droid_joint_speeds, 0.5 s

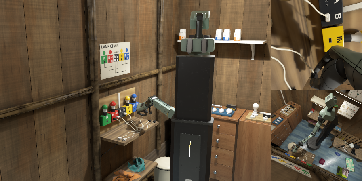R joints -57 12 92 -7 -50 -47, 472 515 75, 67 2 -74, -2 100 1, 9, tips 20 36 148, 21 74 150, 8 54 76, -13 51 68. Torso joints 736. Base. Camera -1783 -185 843, 92 32 -22, 32 -95 0

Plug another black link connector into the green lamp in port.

[-0.05, -0.07, 0.54, 0.57, -0.50, -0.65, 1.00, 0.002, 0.017, -0.005, 0.002, -0.015, -0.005, 0.000, 0.000, 0.000, 0.000, 0.003, -0.001, 0.000, 0.000, 0.000, 0.000]
